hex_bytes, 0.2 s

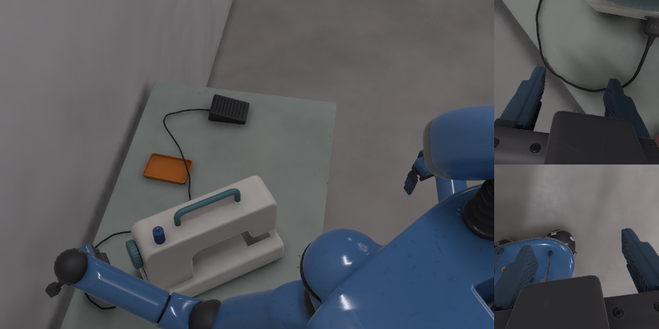R 510 1403 1055, -1 99 10, 91 -4 42, 94. L -372 1339 742, 2 88 48, 44 42 -79, 66. Base. Camera 1500, 0 78 62, 100 0 0

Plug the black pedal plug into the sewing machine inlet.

done
